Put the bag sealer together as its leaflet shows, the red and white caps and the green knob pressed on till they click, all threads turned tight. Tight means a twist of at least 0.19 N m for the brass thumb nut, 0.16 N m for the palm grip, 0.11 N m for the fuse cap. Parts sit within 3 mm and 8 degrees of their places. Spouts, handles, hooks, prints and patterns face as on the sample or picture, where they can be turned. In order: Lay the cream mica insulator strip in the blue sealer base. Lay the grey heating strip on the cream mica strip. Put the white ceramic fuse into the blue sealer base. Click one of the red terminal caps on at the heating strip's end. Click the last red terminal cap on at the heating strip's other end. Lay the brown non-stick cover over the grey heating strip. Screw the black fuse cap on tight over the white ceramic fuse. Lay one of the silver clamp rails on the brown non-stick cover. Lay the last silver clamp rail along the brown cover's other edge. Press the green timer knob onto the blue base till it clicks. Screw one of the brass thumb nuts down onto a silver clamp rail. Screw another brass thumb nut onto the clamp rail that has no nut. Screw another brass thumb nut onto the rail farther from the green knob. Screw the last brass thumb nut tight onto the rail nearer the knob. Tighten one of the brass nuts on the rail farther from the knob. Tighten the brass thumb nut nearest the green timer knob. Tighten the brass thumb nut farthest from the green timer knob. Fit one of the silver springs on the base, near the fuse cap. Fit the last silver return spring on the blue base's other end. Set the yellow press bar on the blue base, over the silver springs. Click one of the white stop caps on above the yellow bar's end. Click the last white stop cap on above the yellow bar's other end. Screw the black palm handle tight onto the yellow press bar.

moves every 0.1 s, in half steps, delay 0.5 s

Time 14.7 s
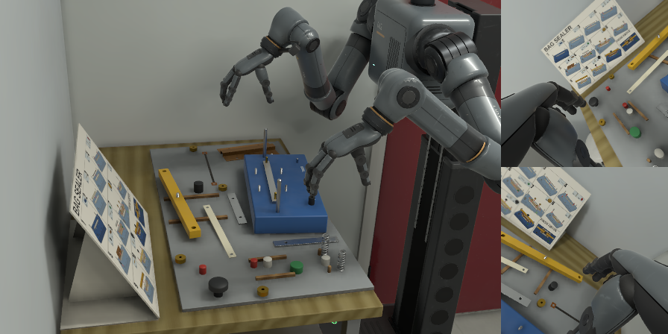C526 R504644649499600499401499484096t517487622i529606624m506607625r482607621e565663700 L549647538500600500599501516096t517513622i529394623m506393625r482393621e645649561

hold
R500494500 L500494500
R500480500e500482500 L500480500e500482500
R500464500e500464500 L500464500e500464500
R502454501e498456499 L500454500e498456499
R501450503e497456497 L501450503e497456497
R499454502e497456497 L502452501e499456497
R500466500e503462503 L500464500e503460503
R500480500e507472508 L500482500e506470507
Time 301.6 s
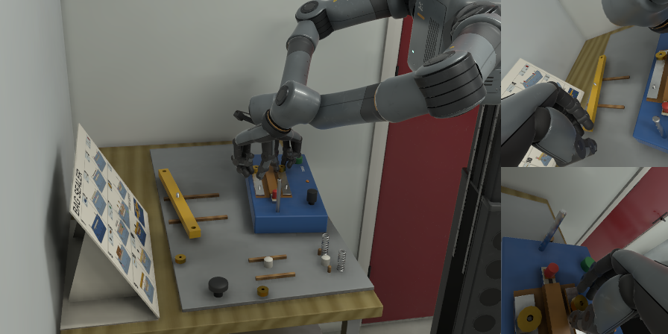C526 R528688643500600500564500577026t517525624i525568625m506568625r487541567e549601691 L507659573500600500583500444012t516467624i525439625m506439624r487460567e582580494

R501500503498606499500t501512497i500495499
R501500503498610499500t502512497i500494499m500495499r500500497e526506549
R503500503500610500500t502512497i499493499r500500497
R504500502500608500500t503512497
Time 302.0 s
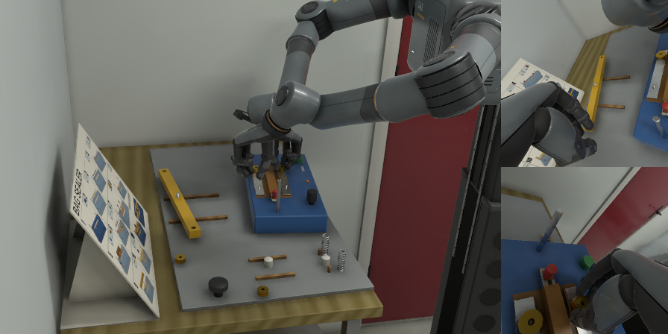C526 R528689643499600500572501570020t517528624i525564624m506564624r487541567e549601692 L507659573500600500583500444012t516467624i525439625m506439624r487460567e582580494

R504500502499608502500m500495498r500500497
R504500502499610502500i500495498m500496498e556492576
R502500501497610501500t503512497r500501497
R502500501497608501500t503511498i500496499m500497499
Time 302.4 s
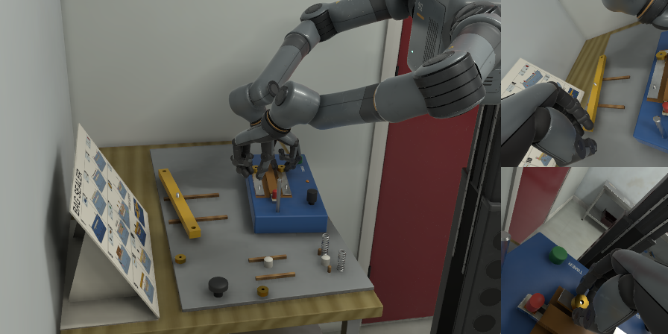C526 R528688643499600501599501487016t516530623i525564624m506562624r487541562e556604702 L507659573500600500583500444012t516467624i525439625m506439624r487460567e582580494

R504500502499602502500t503511497r500501498e559480558
R504500502499596502500t503512496i500494498m500496498r500501498
R503502499497590501500t503510497m500495498e562506537
R503502499497584501500t502509498r500501499e574536527
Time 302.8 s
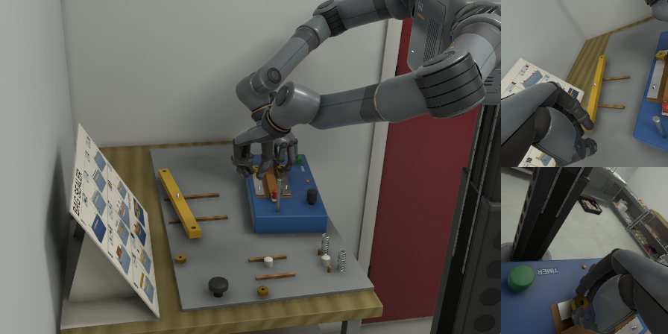C526 R528688643499600501558501418016t516530623i525563624m506562624r487541559e567603718 L507659573500600500583500444012t516467624i525439625m506439624r487460567e582580494

R503500497499580502500t502511497
R503500497499584502500t502512497
R503500497499588502500
R503500497499594502500t503512497
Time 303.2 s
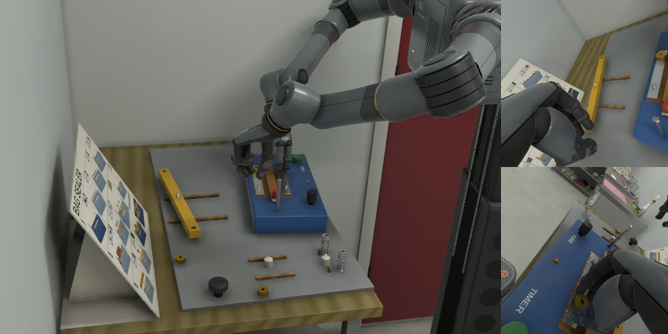C526 R528688643500600501496501400016t516531623i525564624m506563624r487542557e577600726 L507659573500600500583500444012t516467624i525439625m506439624r487460567e582580494

R502500496501604503500
R501498498501610503500
R501498498501612503500
R499500497501610503500
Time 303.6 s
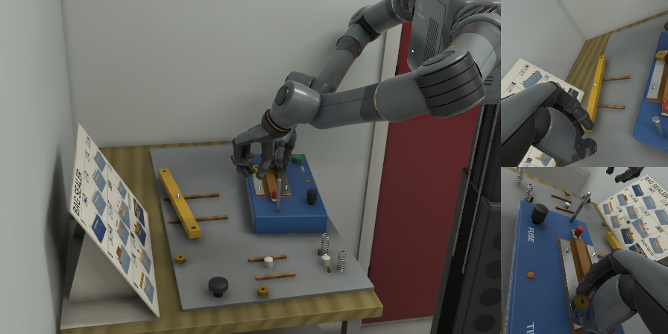C526 R528688643501600500431501427016t516531623i525564624m506562624r486543556e598616728 L507659573500600500583500444012t516467624i525439625m506439624r487460567e582580494

R498498499502610501500e511564373
R498498499502610501500
R498498499504610502500e475532377
R500498500504586502500
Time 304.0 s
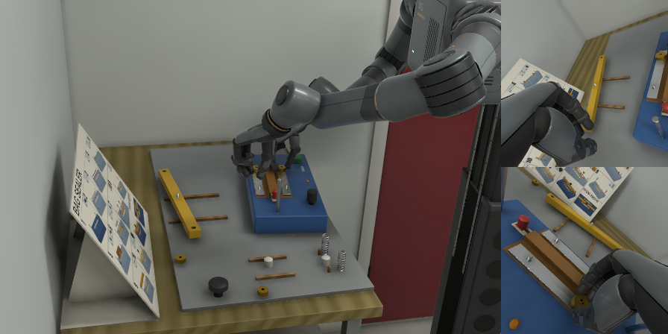C526 R528688643501600499400501499016t517531623i525564624m506562624r486543556e615639709 L507659573500600500583500444012t516467624i525439625m506439624r487460567e582580494

R500498500503542499500e480506458
R500498500
hold
hold
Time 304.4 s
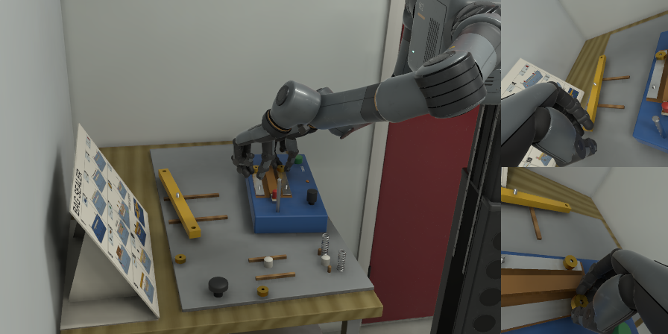C526 R528688643500600498425501566016t517531623i525564624m506562624r486543556e617648689 L507659573500600500583500444012t516467624i525439625m506439624r487460567e582580494

R500494500500496500500t501506499i500497500m500497499
R497492501499486502500t499500500i500499500m500500501
R497494501499452502500t500499500i500501500m500501500
R500496500500416500500t500499500i500502500m500502500
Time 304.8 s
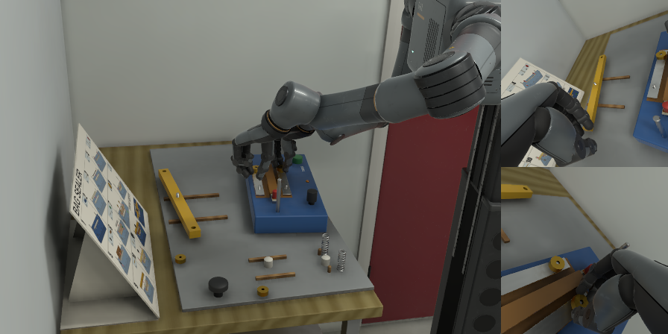C526 R528688642500600499447500585016t517531623i525564624m506562624r486543556e613650677 L507659573500600500583500444012t516467624i525439625m506439624r487460567e582580494

R502498501500402500500t500498500i500503500m500502499e512464618
R502502501500398500500t500497500i500504500m500503500
R499502502500398500500i500502500m500503500
R500500500498398499500t500497500m500503500r500498504e478428611
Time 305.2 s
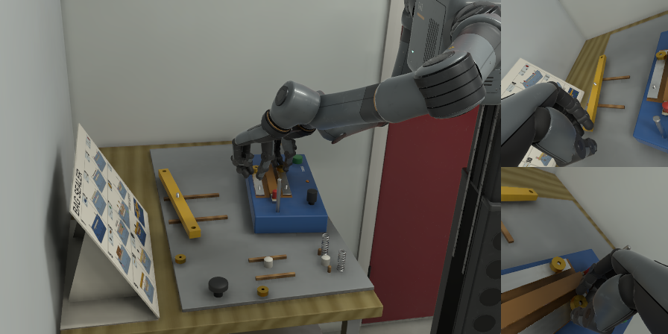C526 R528688642499600499433500574018t517529624i525564624m506563625r486543556e614650682 L507659573500600500583500444012t516467624i525439625m506439624r487460567e582580494

R500498500498398499500m500503500r500499505
R502500501498398499500r500499505
R502500501498398499500r500499506
R499498502498400499500r500499505
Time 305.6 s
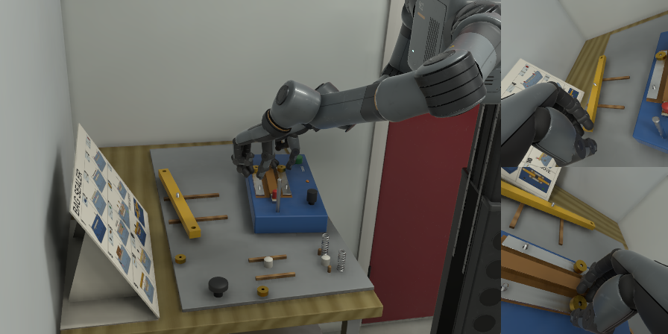C526 R528688643500600500401500517023t517527624i525568624m506565624r486543556e615643701 L507659573500600500583500444012t516467624i525439625m506439624r487460567e582580494

R497498503498410499500r500499504
R496500505499420497500i500501500r500500502
R497500503501422498500
R497498503501420498500
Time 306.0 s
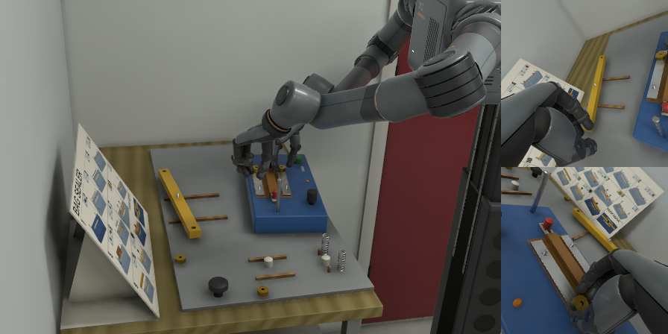C526 R529688642499600501418500443027t517525624i525568624m506568624r487541561e607626723 L507659573500600500583500444012t516467624i525439625m506439624r487460567e582580494

R498498499499420497500
R501496498499412497500
R501496498499402497500
R499498497501398498500
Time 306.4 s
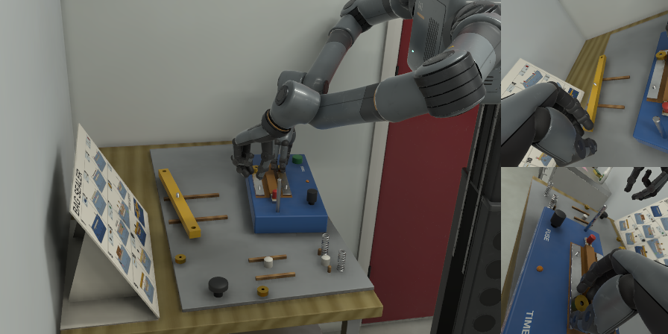C526 R528688643499600501471500404027t517525624i525568624m506569624r487540566e587604730 L507659573500600500583500444012t516467624i525439625m506439624r487460567e582580494

R497498497501398498500
R499498497501398498500
R501500498501398498500e446502430
R501500498503398499500
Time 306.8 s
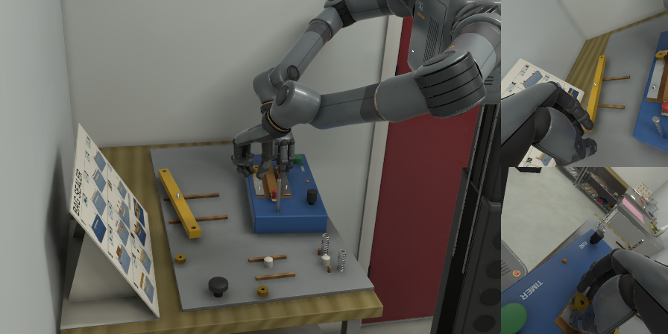C526 R528688644498600500534501406027t517525624i526569624m506569624r487540566e573599724 L507659573500600500583500444012t516467624i525439625m506439624r487460567e582580494

R499500497503398499500
R499502497502398501500
R499502497502398501500e472490450
R500502500502400501500
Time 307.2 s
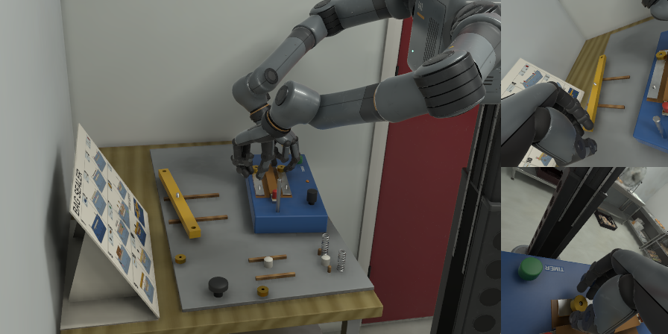C526 R528688643499600499590501457027t517525624i526569624m506569624r487540566e561603711 L507659573500600500583500444012t516467624i525439625m506439624r487460567e582580494

R501502498503404499500
R501502498503434499500
R501502498502472501500
hold
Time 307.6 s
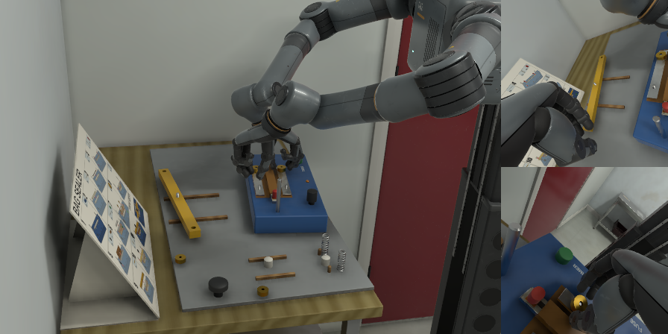C526 R528688643499600499591502541027t517525624i526569624m506569624r487540566e551602695 L507659573500600500583500444012t516467624i525439625m506439624r487460567e582580494

hold
R500500500t500502500m500499500
R500500500500504500500t500506500i500496500m500495500
hold
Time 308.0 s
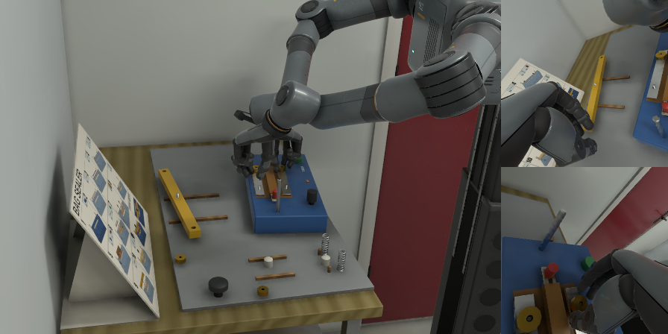C526 R528688643499600499562501578027t517525624i526569624m506569624r487540566e549600692 L507659573500600500583500444012t516467624i525439625m506439624r487460567e582580494

R500500500500512500500i500496500m500495500
R502500501500548500500t500502499i500501500m500501500
R501500503500586500500t500506498i500499499m500498499e510510518
R501500503500602500500t501511497i500496499m500496498r500500497
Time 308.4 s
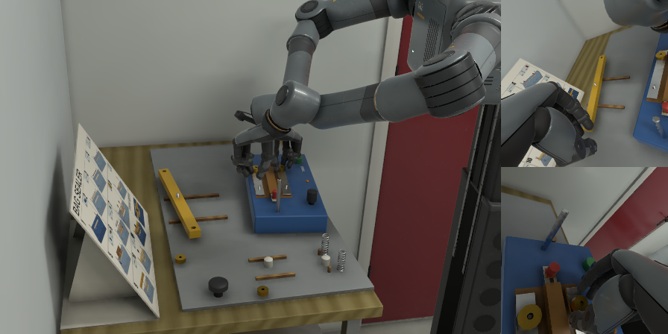C526 R528688643499600499562501578025t517527624i525568624m506567624r487540566e549600692 L507659573500600500583500444012t516467624i525439625m506439624r487460567e582580494

R501500503500606500500t502514496i500494499m500495498
R501500503498606499500r500500497
R503500503498604499500m500496499r500500497e536502560
R503500503500606500500i500494498r500500497
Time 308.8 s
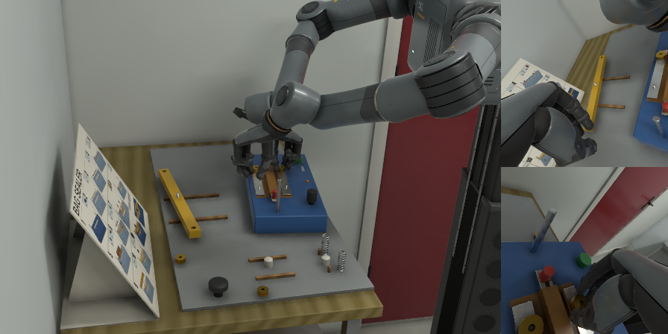C526 R528688643499600499580501560020t517529624i525566625m506565625r487540566e550601692 L507659573500600500583500444012t516467624i525439625m506439624r487460567e582580494

R504500502500606500500
R504500502498606499500r500500497e556488574
R504502502497606501500
R504502502499606502500
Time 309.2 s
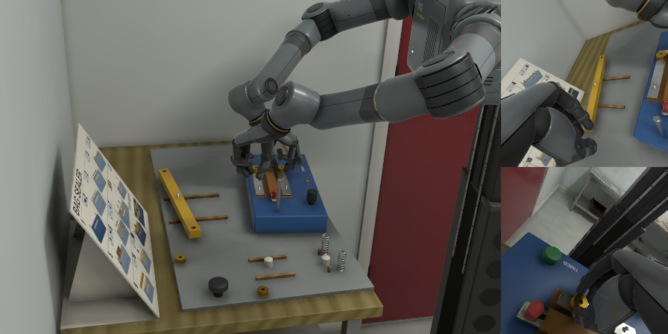C526 R527688643499600500597501475016t516531623i525565624m506562623r487540563e557603704 L507659573500600500583500444012t516467624i525439625m506439624r487460567e582580494

R504502502499604502500r500501498
R504502500499596502500e565500545
R505500498497586501500e580538532
R505500498497584501500r500501499e593566518
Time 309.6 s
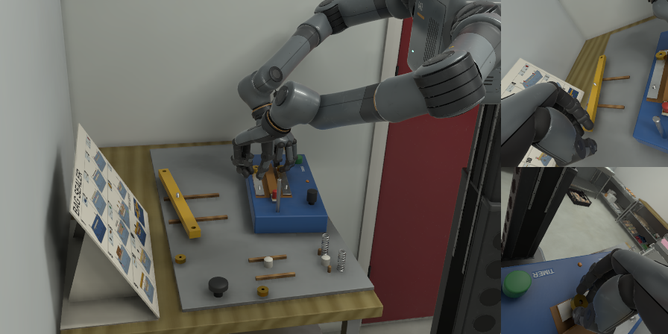C526 R527688643499600501548501412015t516532623i525565624m506562624r487541559e569602719 L507659573500600500583500444012t516467624i525439625m506439624r487460567e582580494

R504500495497584501500
R504500495499586502500
R502500495501594503500
R502500495501602503500
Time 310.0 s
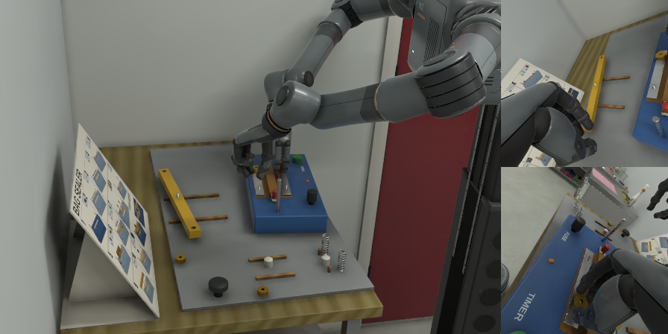C526 R528688643500600501485501401015t516532623i525565624m506562624r487541557e579600727 L507659573500600500583500444012t516467624i525439625m506439624r487460567e582580494

R502500496501606503500
R499500497501606503500
R499500497501606503500
R499500497501606503500
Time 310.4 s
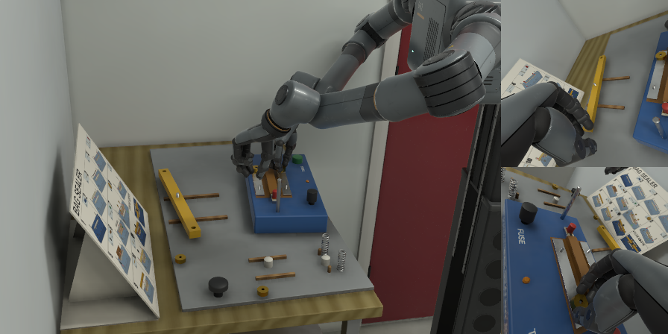C526 R528688643501600500422501437015t516532623i525565624m506562624r486542557e603622726 L507659574500600500583500444012t516467624i525439625m506439624r487460567e582580494

R497500497502606501500t505511497r500501500e500550375
R497500497502600501500
R497500497502562501500
R499500497502522501500t508512497
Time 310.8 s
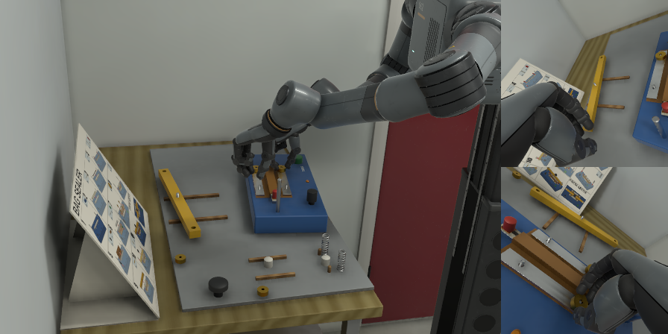C526 R528688643500600499400500502015t515532623i525564624m506562624r486542557e616638710 L507659573500600500583500444012t516467624i525439625m506439624r487460567e582580494

Rt506507499i500497500m500498499
Rt505503500i500499500m500499499r500499501
R499500502500500500500i500498500r500499503
hold
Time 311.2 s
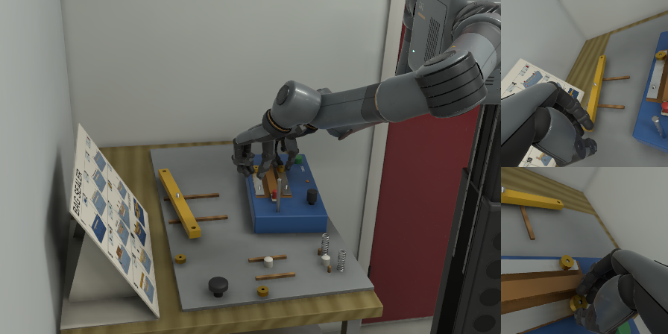C526 R528688642499600498427501568014t514532622i525564624m506562624r486543557e618649684 L507659573500600500583500444012t516467624i525439625m506439624r487460567e582580494

Rr500499503
Rt501504499
Rt501503499 Lt500501500i500499500m500499500
Rt500501500i500499500r500500499 Lt500507500i501493500m500493500
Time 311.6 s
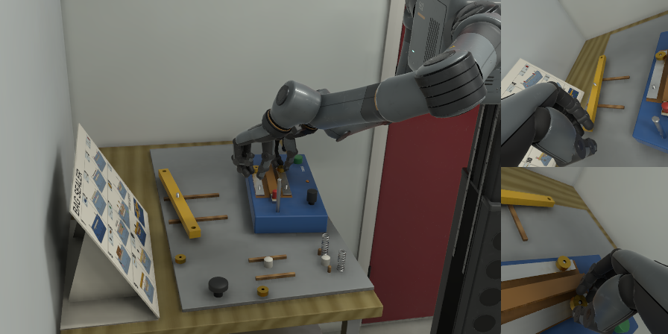C526 R528688642499600499430500571014t517533623i525564624m506562624r486543557e617650681 L507659573500600500583500444012t516467624i525439625m506439624r487460567e582580494

R500504500503500499500t500499500i500501500m500501500r500501499 Lt500511500i501489500m500489500
hold
Rt501498500i500502500m500503500
Rt501497500i500503500m500503500 L499500502
Rt501496500i500504500m500504500
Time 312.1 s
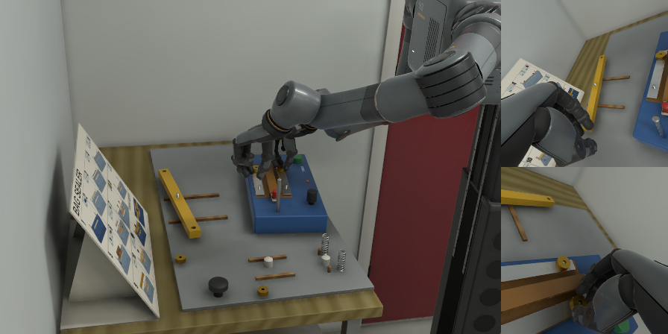C526 R528688642499600498430500572014t517532623i525564624m506562623r487541560e617650681 L507659573500600500583500444015t516469624i525437625m506437624r487460567e582580494

Ri500504500
Ri500501500
hold
hold
